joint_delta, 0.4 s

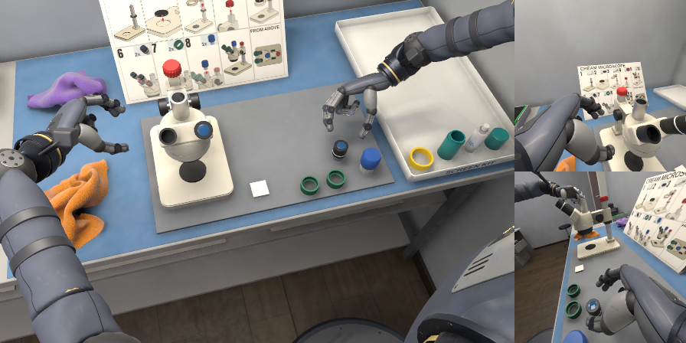R joints 64 50 -115 63 -2 50 113, 474 -244 893, -43 61 -67, 82 57 0, 55, tips 15 12 125, 24 81 126, 6 82 126, -10 40 66, -21 39 60. L joints 45 27 -29 56 95 -59 -25, 669 172 1035, -10 -65 -75, -89 40 -24, 56, tips 15 -11 124, 24 -82 126, 6 -83 126, -10 -40 66, -21 -39 60. Torso joints 850. Base. Camera 158 287 1671, 39 -34 -86, -63 -78 2

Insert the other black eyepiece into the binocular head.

R496496501496501499498499t500500500i500500500m500500500r500500500l500500500 L500500500500500500500501t500501500i500499500m501500500r500500500l500499499 B500500500
